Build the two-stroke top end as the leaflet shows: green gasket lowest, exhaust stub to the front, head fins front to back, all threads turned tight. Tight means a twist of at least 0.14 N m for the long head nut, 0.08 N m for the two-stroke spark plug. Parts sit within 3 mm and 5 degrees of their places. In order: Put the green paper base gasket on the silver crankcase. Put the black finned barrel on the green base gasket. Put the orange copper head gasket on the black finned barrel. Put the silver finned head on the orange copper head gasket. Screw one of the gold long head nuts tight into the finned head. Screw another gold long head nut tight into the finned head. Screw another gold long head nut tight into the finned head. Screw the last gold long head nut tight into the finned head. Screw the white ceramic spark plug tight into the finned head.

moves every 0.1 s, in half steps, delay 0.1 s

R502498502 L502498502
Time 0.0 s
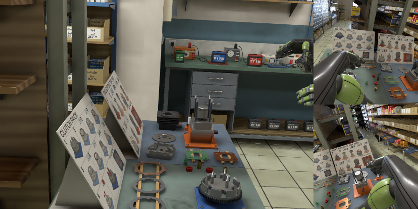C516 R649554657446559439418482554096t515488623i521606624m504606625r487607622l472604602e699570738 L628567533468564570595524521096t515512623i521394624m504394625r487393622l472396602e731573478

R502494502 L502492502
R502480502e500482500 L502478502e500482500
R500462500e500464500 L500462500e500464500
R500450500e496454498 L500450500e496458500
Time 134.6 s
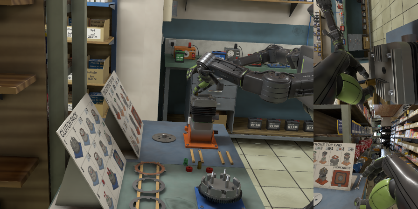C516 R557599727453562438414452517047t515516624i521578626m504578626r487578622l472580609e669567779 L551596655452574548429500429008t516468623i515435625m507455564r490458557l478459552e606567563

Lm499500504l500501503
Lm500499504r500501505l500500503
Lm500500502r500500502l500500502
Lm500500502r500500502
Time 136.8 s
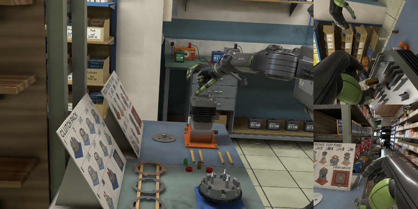C516 R557599727453562438414452517047t515516624i521578626m504578626r487578622l472580609e669567779 L551596655433574501497499400013t515472624i515433625m506456574r490460566l479461560e608548561

L502498502500462500500e486500536
L502496504500462500500
L502496504500462500500
L502498502500464500500
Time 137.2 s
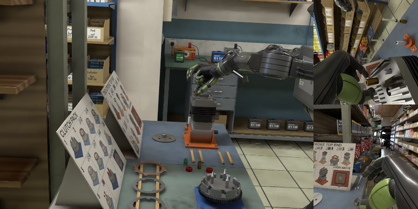C516 R557599727453562438414452517047t515516624i521578626m504578626r487578622l472580609e669567779 L551596656436575481529500404013t515472624i515433625m506456574r490460566l479461560e605549567

L502496502500470502500
L502496500500476500500
L502498500500486500500
L502498498
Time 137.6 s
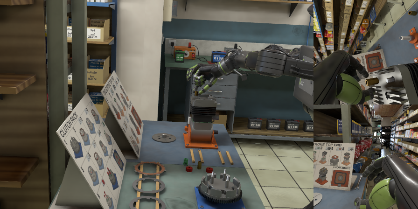C516 R557599727453562438414452517047t515516624i521578626m504578626r487578622l472580609e669567779 L551596656442575468548500412013t515472624i515433625m506456574r490460566l479461560e603549574

hold
Lt500496500i500504500
hold
Lt500496500i500504500
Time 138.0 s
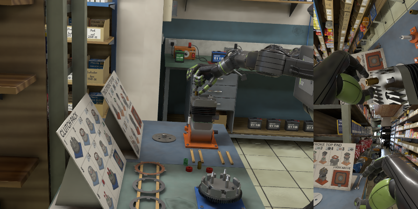C516 R557599727453562438414452517047t515516624i521578626m504578626r487578622l472580609e669567779 L551596656442574468548500412010t515470624i515435625m506456574r490460566l479461560e603549575

Lt500497500i500504500
Lt500497500i500504500
Lt500497500i501505500
Lt500496500i500500499
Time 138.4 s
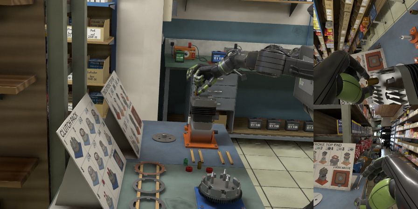C516 R557599727453562438414452517047t515516624i521578626m504578626r487578622l472580609e669567779 L551596656441574468548500412004t515467624i515439625m506456574r490460566l479461560e603549575

Lt500496500i500499500
Lt500494498i501509498l500500499
Lt502479491i504525490m500500497r500500497l501499498
Lt505465482i508538479l501500497
Lt505462478i507541474m500500497r500500497l501500497
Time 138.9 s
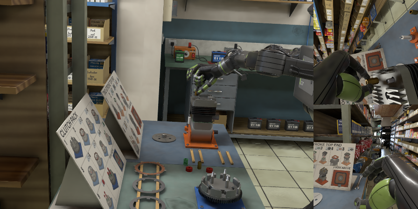C516 R557599727453562438414452517047t515516624i521578626m504578626r487578622l472580609e669567779 L551595656441574468548500412000t516463624i518441626m506456573r490460565l479461559e603549575

L504500498500502500500t505461477m500500497r500500497
L504498496500514500500m500500497r500500497l501500498
L504496494500528500500t506462478m500500497r500500497l500500498e508496470
L504496494500534500500m500500497r500500497l500500498
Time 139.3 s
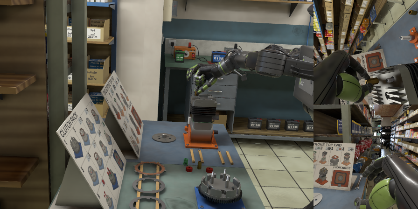C516 R557599727453562438414452517047t515516624i521578626m504578626r487578622l472580609e669567779 L551596656440574470545500411000t515462623i516441625m506456569r490460562l479461556e603549574

L504498492500534500500
L504498494500534500500m500500497r500499497l500499498
L504498494500536500500
L504498494500536500500t504464480m500500497l500499498
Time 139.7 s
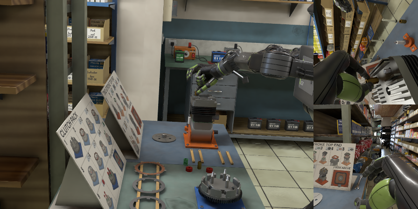C516 R557599727453562438414452517047t515516624i521578626m504578626r487578622l472580609e669567779 L551596655435574483524500403000t517461623i516440625m507456566r490460559l479461554e605549566

L504498494502536498500
L504498494502534498500i510543473m500499498r499499499l500499499
L504500494500534500500e508494486
L504500494500536500500t502465480r500498499
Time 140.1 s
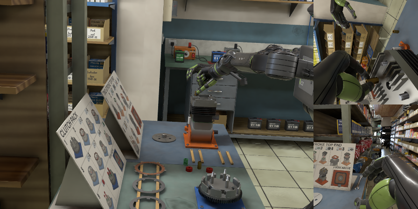C516 R556599727453562438414452517047t515516624i521578626m504578626r487578622l472580609e669567779 L551596655434575503495500400000t518461623i515440626m507455563r490459557l478459551e608548560

L500498492500536500500
L486496490500532502500t502468480i508533478l500499500
L486496490502532502500
L486496492502534502500e494544502
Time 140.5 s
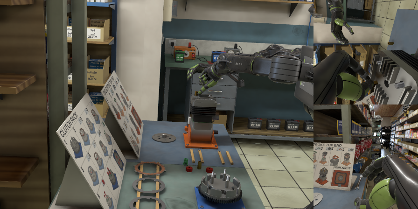C516 R557599727452562438414452517047t515516624i521578626m504578626r487578622l472580609e669567779 L553596655437575519470499405000t520457622i517448623m507455562r490457556l478458551e609552557

L486496492502534502500e492538510
L486496494500534502500
L486498494500534502500
L488498496502534502500
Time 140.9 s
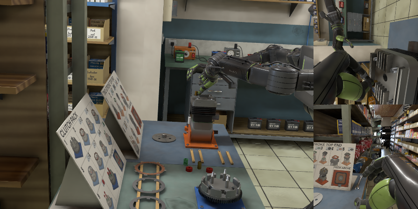C516 R557599726452562438414452517047t515516624i521578626m504578626r487578622l472580609e669567779 L552596654444575535447500415000t522455621i517447624m507455562r490457556l478458551e607560558

L488498496502530502500t499471482
L490498498500518502500
L492498500500506502500
hold
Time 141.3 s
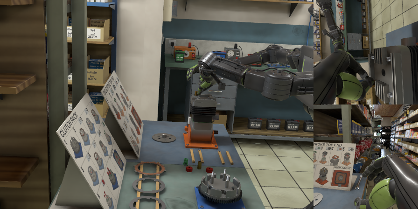C516 R557599726453562438414452517047t515516624i521578626m504578626r487578622l472580609e669567779 L552596654453575547430500429000t523454620i517447624m507455562r490457556l478458551e606565562

hold
L502498500500500500500
hold
hold
hold
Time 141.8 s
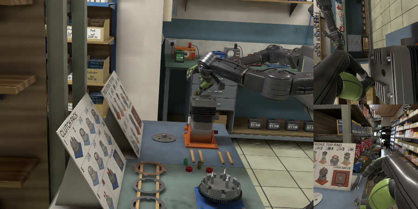C516 R557599727453562438414452517047t515516624i521578626m504578626r487578622l472580609e669567779 L552596654453575547429500429000t523453620i517448624m507455562r490457556l478458551e606565562

L502498498500500500500
Lt498474484i508533479
L502498496t497479488i506528484m500500501
Lt496484491i504523488r499500501l501501501
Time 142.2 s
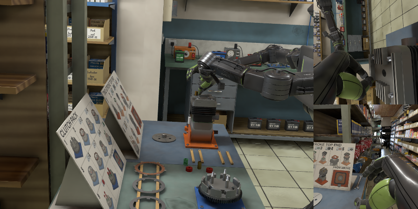C516 R557599727453562438414452517047t515516624i521578626m504578626r487578622l472580609e669567779 L552595654454575547429501430000t524452620i517448624m507455562r490457556l478458551e606565562

Lt495489493i503518491m500501502
L502498498t495494496i502513494m500501503r500501502l501501502
Lt495499498i500507497m500501503r500501502
Lt494503500i499501500m500500503r500501503l500501502
Lt495504501i499499501
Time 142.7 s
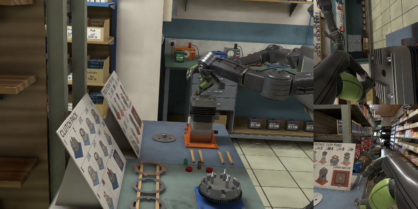C516 R557599727453562438414452517047t515516624i521578626m504578626r487578622l472580609e669567779 L552595654453575547429500429000t522455620i517448624m507456565r490458558l479459553e606565562

Lt496506501i499496501m500500502r500500502l501501502
Lt496512502i498490502m500500502r500502503l501501504
Lt497515502i498486501m500500502r500502504
Lt498511502i498488501m500500502l500500504
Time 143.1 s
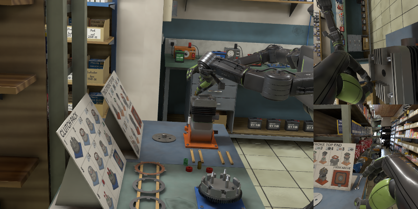C516 R557599727453562438414452517047t515516624i521578626m504578626r487578622l472580609e669567779 L552595654453575547429500429000t518464621i516443625m507456568r490459561l479461556e606565562

Lm499500502r500500502l500500502
Lt499501501m499500502r500500502
Lm500500502r500499501
Lm500500502r500499501
Lm500500502
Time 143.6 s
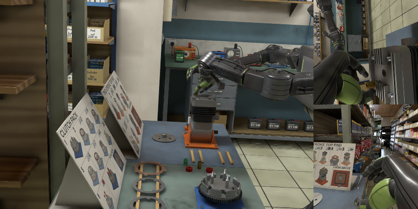C516 R557599727453562438414452517047t515516624i521578626m504578626r487578622l472580609e669567779 L552595654453575547429500429015t515474624i514431627m506456572r490460565l479461559e606565562

Lt500499500
Lm500500501
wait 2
L498498500500490502500
L494498502500480502500
L496498502500472502500
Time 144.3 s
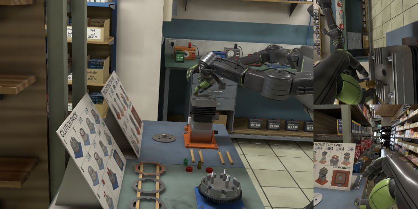C516 R557599727453562438414452517047t515516624i521578626m504578626r487578622l472580609e669567779 L551596654451575545433500426015t515473624i514431627m506456574r490460566l479461559e606565561

L500498502500468502500
L502498502500466500500e506468486
L504498502500464500500
L504496502500464502500
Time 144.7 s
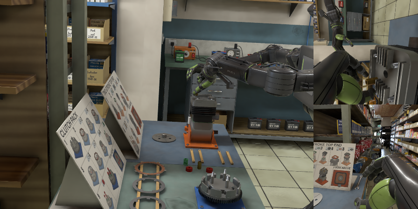C516 R557599727453562438414452517047t515516624i521578626m504578626r487578622l472580609e669567779 L550596655442575533449500414015t515473624i514431627m506456574r490460566l479461559e607561558

L504498504500464500500
L502498504500464500500
L502498504500466500500e502442518
L504498502500466500500
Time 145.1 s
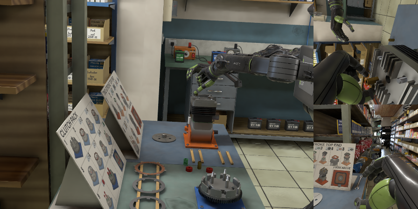C516 R557599727453562438414452517047t515516624i521578626m504578626r487578622l472580609e669567779 L550596655434574515477499403015t515473624i514431627m506456574r490460566l479461559e608550558

L504498502500464500500
L502498504500464500500
L500498504502464500500e490498526
L500498504502464500500
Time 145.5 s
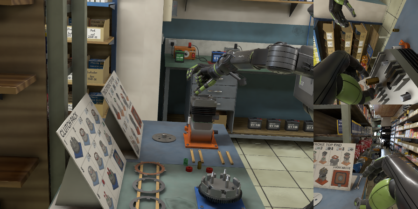C516 R557599727453562438414452517047t515516624i521578626m504578626r487578622l472580609e669567779 L550596655433574500499499400015t515473624i514431627m506456574r490460566l479461559e608543563

L500496502500464502500
L502496502500470502500
L502496502500478502500
L502498500500486500500
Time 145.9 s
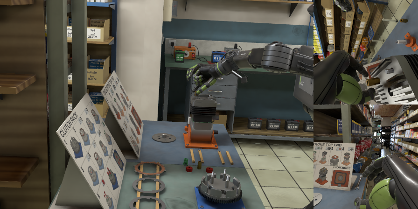C516 R557599727453562438414452517047t515516624i521578626m504578626r487578622l472580609e669567779 L550595656435574482526500403015t515473624i514431627m506456574r490460566l479461559e606543568

hold
hold
Lt500497500i501508500
hold
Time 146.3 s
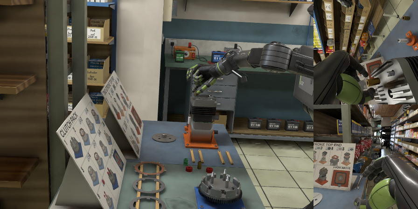C516 R557599727453562438414452517047t515516624i521578626m504578626r487578622l472580609e669567779 L550596656436574480530500405015t515473624i514431627m506456574r490460566l479461559e605544570

Li501508500
Lt499498501i500507500
Lt499498501i500507500
Lt500497500i501507499
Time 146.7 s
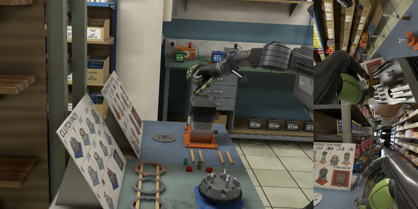C516 R557599727453562438414452517047t515516624i521578626m504578626r487578622l472580609e669567779 L550596656436574480530500405007t515470624i515440627m506456574r490460566l479461559e605544570

Lt500494500
L502498496t500498500i500505499
Lt501484495i503520493m500500499r500500499l500500499
Lt504469486i507535482m500500497r500500497l501500497
L502498496500502500500t506458476i511546469
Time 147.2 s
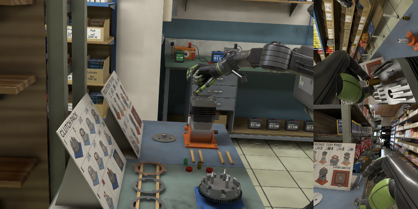C516 R557599727453562438414452517047t515516624i521578626m504578626r487578622l472580609e669567779 L550596656436574480530500404002t515468625i516444627m506456574r490460566l478461559e605544570

L504498494500514500500m500500497r500500497l501499497
L508500494500528500500i510545470m500500497r500500497
L512498494500536500500t507463479m500500497l500500498
L514498486498536498500t510478487m500500497r500500497l500500498
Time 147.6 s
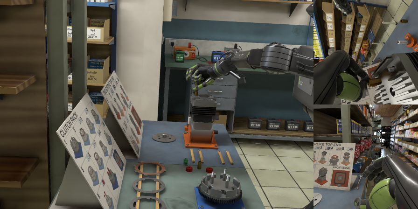C516 R556599727453562438414452517047t515516624i521578626m504578626r487578622l472580609e670567779 L548596657433573489516500401000t509448616i517451625m506456569r490460561l479460555e606544567

L514498484500536498500m500500497l500500498e512484480
L512500482500536498500i509540471m500500497r500499497l500499498
L510500482500530500500m500500497l500499498
Lm500500497
